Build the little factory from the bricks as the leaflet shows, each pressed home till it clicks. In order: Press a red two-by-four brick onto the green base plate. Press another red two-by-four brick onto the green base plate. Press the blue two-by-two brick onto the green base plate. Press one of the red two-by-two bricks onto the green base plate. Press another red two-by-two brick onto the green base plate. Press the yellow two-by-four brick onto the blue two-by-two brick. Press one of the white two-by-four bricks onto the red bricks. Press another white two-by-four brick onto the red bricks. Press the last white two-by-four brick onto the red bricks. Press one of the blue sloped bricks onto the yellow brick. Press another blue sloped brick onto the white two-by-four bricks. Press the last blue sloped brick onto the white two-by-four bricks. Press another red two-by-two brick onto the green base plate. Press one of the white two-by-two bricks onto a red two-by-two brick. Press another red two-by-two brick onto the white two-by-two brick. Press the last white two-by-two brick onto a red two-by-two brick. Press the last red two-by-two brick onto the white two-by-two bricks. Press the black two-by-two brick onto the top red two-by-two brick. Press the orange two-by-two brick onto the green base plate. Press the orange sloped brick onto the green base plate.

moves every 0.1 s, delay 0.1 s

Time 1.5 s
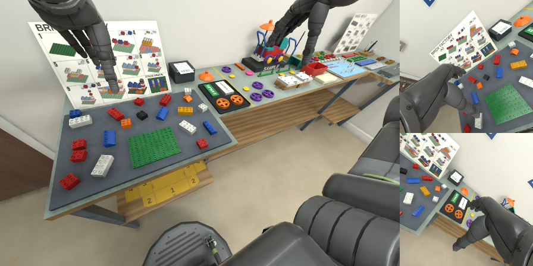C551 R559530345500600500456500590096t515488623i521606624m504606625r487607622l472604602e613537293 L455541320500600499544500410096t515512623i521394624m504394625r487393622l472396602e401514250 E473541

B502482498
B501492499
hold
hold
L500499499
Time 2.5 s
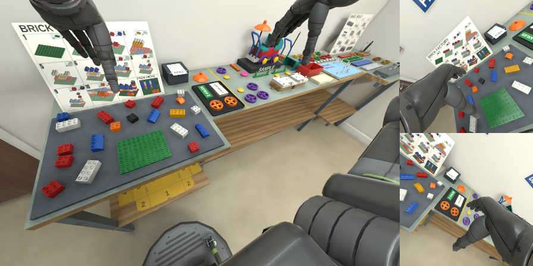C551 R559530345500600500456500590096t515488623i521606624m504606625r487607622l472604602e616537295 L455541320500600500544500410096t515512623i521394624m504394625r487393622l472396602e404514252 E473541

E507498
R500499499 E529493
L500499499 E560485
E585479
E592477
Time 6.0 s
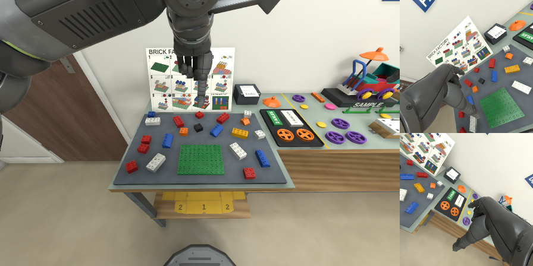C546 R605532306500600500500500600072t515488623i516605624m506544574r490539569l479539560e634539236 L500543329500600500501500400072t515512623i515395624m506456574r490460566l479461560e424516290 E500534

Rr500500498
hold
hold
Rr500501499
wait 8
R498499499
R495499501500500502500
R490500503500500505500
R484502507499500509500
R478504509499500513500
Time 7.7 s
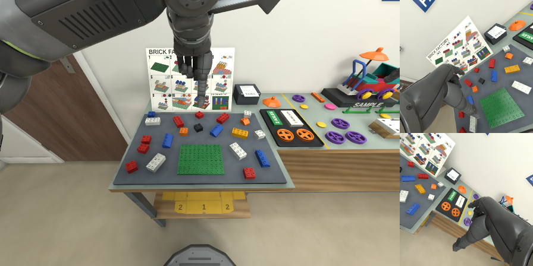C546 R603532307497600500500500600072t515488623i516605624m506544574r490540566l479539560e634539236 L500543329500600500501500400072t515512623i515395624m506456574r490460566l479461560e424516290 E500534

R472505512498500517500
R466504513497501521500
R461503515494502525500e498499507
R456502515492503529500e498498507
R453499516490505533500e498499507
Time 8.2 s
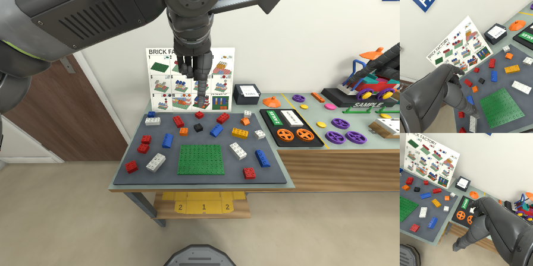C546 R589534313468594495500506600072t515488623i516605624m506544574r490540566l479539560e633539239 L500543329500600500501500400072t515512623i515395624m506456574r490460566l479461560e424516290 E500534

R451497517486507537500e497501511
R451494519482510541500e497503512
R453490522477512544500e497504512
R458485526473515548500e496502513
R465483531468517549500e496503513
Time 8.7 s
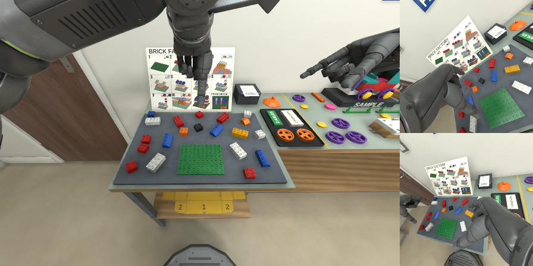C546 R564531322417554483502532595072t515488623i516605624m506544574r490540566l479539560e632539245 L500543329500600500501500400072t515512623i515395624m506456574r490460566l479461560e424516290 E500534

R475484539463520551500e496505513
R485488547457522553500e495506515
R498496556453524555500e496507515
R510507563449525556500e494508517
R510511558450522554500e494508516
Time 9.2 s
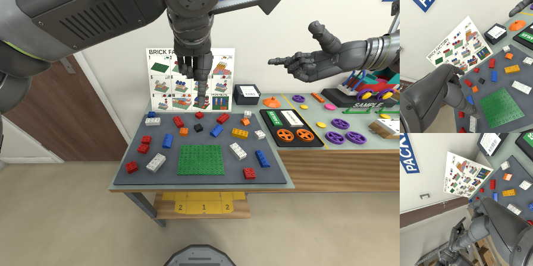C546 R553522343406467510479578559072t515488623i516605624m506544574r490540566l479539560e629541252 L500543329500600500501500400072t515512623i515395624m506456574r490460566l479461560e424516290 E500534

R495501539456513550500e493506516
R478491520462505546500e492505517
R470490511464501544500e491502517
R469499510461500542500
R469510509459499540500
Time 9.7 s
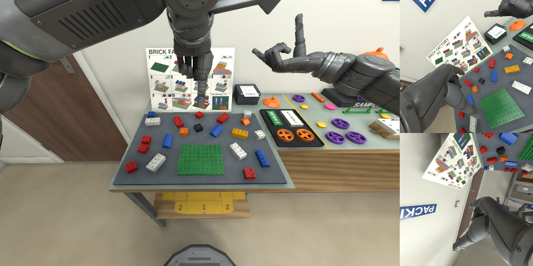C546 R551521364458437565422562510072t515488623i516605624m506544574r490540566l479539560e626543260 L500543329500600500501500400072t515512623i515395624m506456574r490460566l479461560e424516290 E500534

R468520507456498538500
R474530510455502533500
R490540517454510526500
R504549521454517520500e491497512
R511555517455519516500e491500512
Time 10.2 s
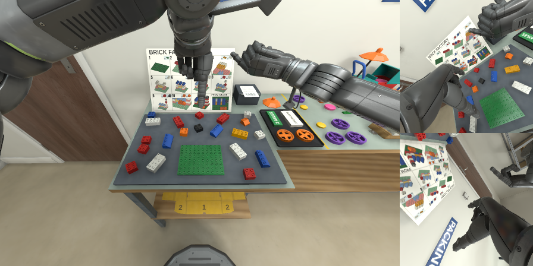C546 R541535371489484598401505489072t515488623i516606624m506544574r490540566l479539560e621546268 L500543329500600500501500400072t515512623i515395624m506456574r490460566l479461560e425516290 E500534

R510559507456519513500e491501512
R508556499457519512500
R506547494459520513500
R504536492462520514500
R501530488463519513500
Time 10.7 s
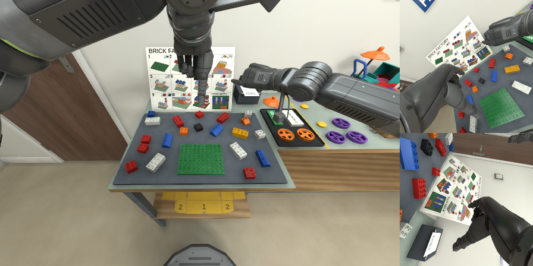C546 R547564374514555582405485526072t515488623i516605624m506544574r490540566l479539560e616544273 L500542328500600500501500400072t515512623i515395624m506456574r490460566l479461560e425515289 E500534

R498525484466518512500
R495520481469516510500
R494516479471514508500e488500511
R491506483475513509500e487502512
R488496489479512511500e486502513
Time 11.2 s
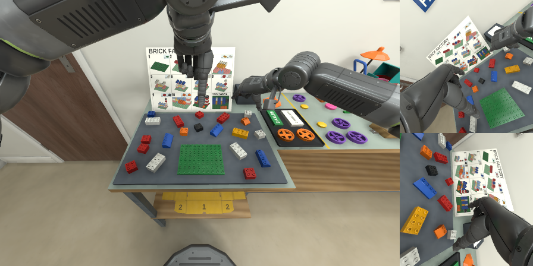C546 R546578365517592535420493560072t515488623i516606624m506544574r490540566l479539560e611543279 L500543328500600500501500400072t515512623i515395624m506456574r490460566l479461560e425516289 E500534

R487488495483511512500
R487486497486509511500
R488487497489507508500
R491490496492506506500
R494493497495504504500
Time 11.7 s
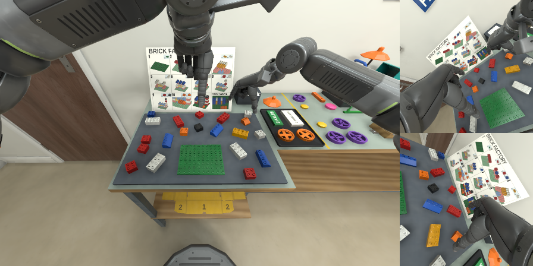C546 R540575361503600505432499573072t515488623i516606624m506544574r490540566l479539560e605542283 L500543328500600500501500400072t515512623i515395624m506456574r490460566l479461560e425515289 E500534

hold
hold
hold
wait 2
R499498498
hold
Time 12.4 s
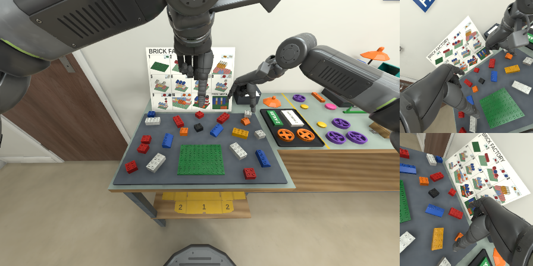C546 R539574360500600500435500576072t515488623i516606624m506544574r490540566l479539560e604542284 L500543328500600500501500400072t515512623i515395624m506456574r490460566l479461560e425516289 E500534

R498497498
hold
hold
hold
hold
R500499499
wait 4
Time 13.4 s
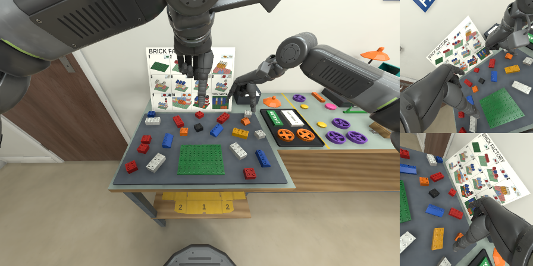C546 R539573360500600500435500576072t515488623i516606624m506544574r490540566l479539560e604542284 L500543328500600500501500400072t515512623i515395624m506456574r490460566l479461560e425516289 E500534

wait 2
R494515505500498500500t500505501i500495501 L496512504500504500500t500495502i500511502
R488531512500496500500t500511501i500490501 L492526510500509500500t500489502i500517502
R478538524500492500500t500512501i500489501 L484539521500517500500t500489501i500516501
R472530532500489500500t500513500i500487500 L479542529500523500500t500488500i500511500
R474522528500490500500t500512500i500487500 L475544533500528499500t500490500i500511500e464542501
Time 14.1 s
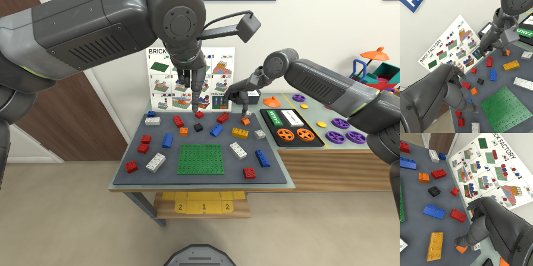C546 R533584366500600500429500571055t515499624i516594625m506544574r490540566l479539560e600547288 L496553334499600500485499401052t515501625i515412626m506456574r490460566l479461560e419522291 E500534

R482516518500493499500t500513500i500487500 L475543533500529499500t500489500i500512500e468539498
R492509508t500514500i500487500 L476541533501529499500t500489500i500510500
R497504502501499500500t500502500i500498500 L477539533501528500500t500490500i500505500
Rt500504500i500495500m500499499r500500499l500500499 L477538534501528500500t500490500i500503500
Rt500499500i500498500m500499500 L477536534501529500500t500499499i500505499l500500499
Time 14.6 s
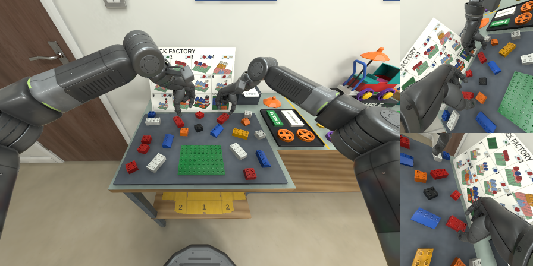C546 R528591373500600500424501565032t515514624i516579625m506544574r490540566l479539560e589551294 L485574351500600499441499419030t515485625i515425626m506456574r490460566l479461560e406541291 E500534

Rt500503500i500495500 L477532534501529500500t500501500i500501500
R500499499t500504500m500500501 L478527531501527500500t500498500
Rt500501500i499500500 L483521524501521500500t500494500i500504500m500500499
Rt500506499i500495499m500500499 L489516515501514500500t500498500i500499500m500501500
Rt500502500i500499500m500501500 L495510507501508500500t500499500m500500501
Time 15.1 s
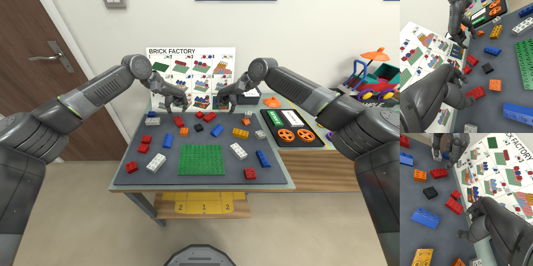C546 R528591373500600500424501565027t515517624i515575625m506543574r490540566l479539559e589551294 L476589365500600499414500450023t515480624i515429625m506456574r490460566l479461559e409554293 E500534

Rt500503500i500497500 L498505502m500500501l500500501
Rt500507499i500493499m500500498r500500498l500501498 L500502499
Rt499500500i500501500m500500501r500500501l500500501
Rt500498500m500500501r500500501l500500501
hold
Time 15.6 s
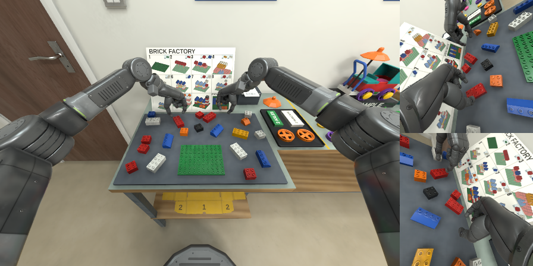C546 R528591373500600500424500565019t515523624i516571625m506543573r490540565l479539559e589551294 L475591367500600500411500454025t515481625i515426625m506457575r490460566l478461560e410556294 E500534

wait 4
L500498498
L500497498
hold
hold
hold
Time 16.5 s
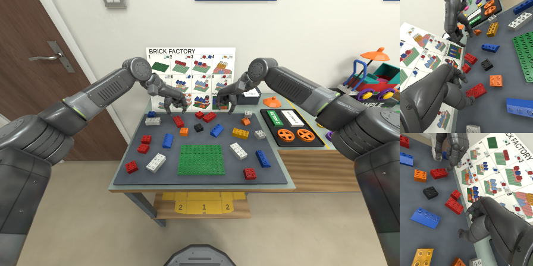C546 R528591373500600500424500565024t515520624i516574625m506544574r490540566l479539560e589551294 L475591366500600500411500454025t515481625i515426625m506457575r490460566l478461560e410556294 E500534

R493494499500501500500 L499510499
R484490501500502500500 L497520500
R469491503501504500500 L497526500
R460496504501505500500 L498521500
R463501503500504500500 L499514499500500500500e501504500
